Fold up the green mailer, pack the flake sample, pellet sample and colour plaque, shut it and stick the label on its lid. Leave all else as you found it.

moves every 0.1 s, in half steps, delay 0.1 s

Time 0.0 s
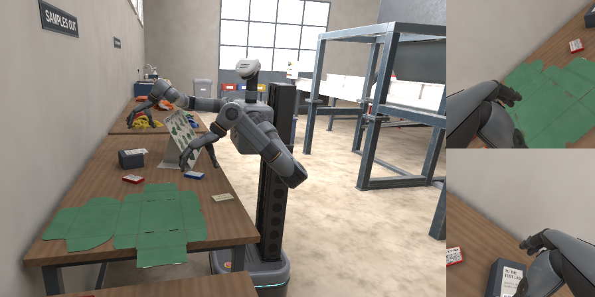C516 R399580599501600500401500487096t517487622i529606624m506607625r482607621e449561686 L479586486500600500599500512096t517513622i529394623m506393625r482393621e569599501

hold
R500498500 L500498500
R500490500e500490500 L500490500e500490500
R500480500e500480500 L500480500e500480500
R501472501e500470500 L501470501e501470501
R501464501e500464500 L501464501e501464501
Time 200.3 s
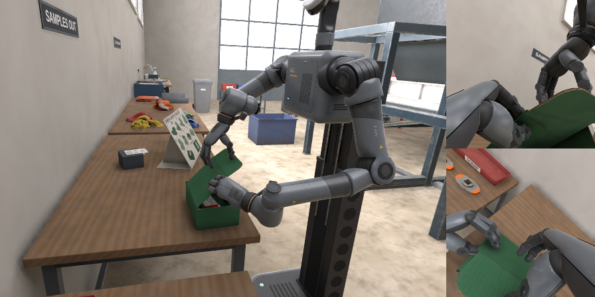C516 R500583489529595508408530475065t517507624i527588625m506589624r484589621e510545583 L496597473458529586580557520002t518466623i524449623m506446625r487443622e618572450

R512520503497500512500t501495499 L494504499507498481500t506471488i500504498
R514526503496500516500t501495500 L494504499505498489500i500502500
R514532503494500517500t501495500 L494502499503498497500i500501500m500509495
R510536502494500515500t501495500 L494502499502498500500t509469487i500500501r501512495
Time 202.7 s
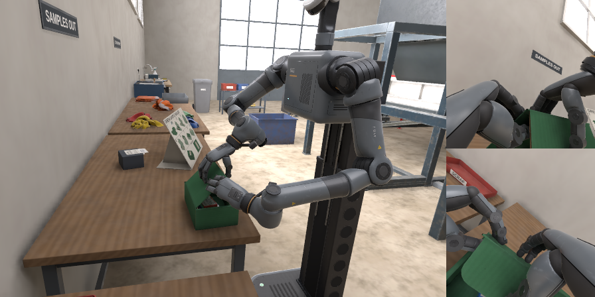C516 R495601489493600498404493473066t518504624i527586625m506587624r484583621e514549588 L496597473455527585576562520005t518466623i524446624m506444626r486442622e616573453

Ri500495500r500499500 L497500497496498518500t501502500i500498500m500498500r500497500
Rt499506500m500497500 L497500497496500518500t500504499i501494500m500493499r499493500
R497504503i500495500 L497500493495500511500t499510500i501488501m500489499r499490499
Rt498506500r500498500 L504500484498500508500t498511499i501487501m500489499
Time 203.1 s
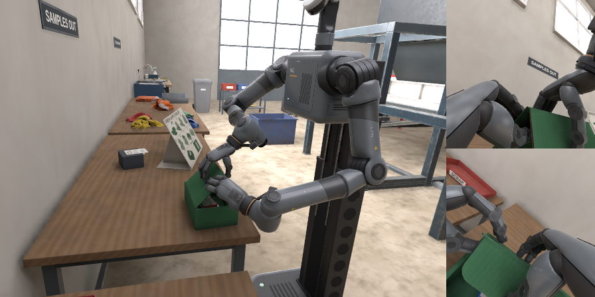C516 R495601489493600498404493474064t518505624i527585625m506586625r484583621e514549588 L495597472452524584568571519012t519470624i524443624m506441625r486438622e614575456

L519496455499500504500t498509500
L534494428t498505499r500498500e518488467
R505510503498500508500 L541494413t499499500
R509520504496500518500 L540494411t500496500
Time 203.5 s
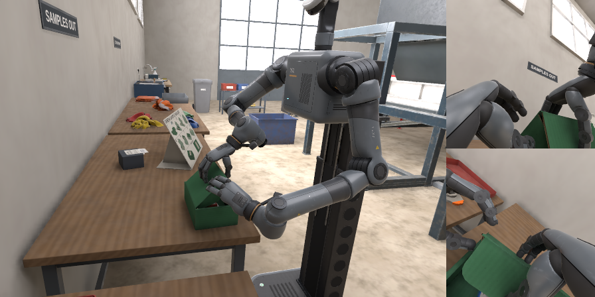C516 R495602489493600498404493474063t517505624i527584625m506585625r484582621e514549588 L499597463451524584566573518034t517481623i526431625m506430624r485430621e615574453

R513528507494500525500 L533494413t500495501
R515534508493500529500e515516499 L527494420
R513534507493500529500e513514497 L519496437
R509530506494500523500t499504500i500497500m500499500e513514497 L511496455
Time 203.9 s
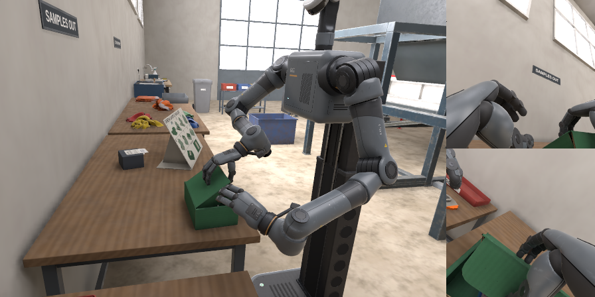C516 R498607490473596492408472475063t517505624i527584625m506585625r484582621e518553588 L508595441451524584566573518030t517477624i526431625m506430624r485430621e616571444

R507520504499500506500t500501500i500499500e506508499 L503498478
R507512504503500486500t500499500i500501500m500501500r500501500
R507506504506500473500i500501500m500501500r500502500 L500500502
R509506504510500467500r500501500
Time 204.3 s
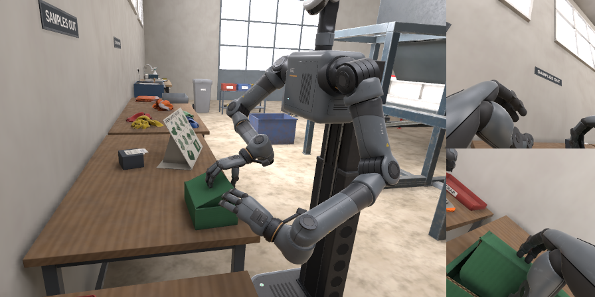C516 R500610491472596492408471475068t516502623i527586624m506587625r484583621e519554589 L508594437451524584566573518030t517477624i526431625m506430624r485430621e616570443

R514508503510500467500t500501500i500501500m500499500r500502500
R516508504509500471500t500497500i500503500m500501500r500504500
R515506506506500475500t500491500i501511500m500509500r499513500e496494501
R517506506506500477500i501511500m500511500r499513500
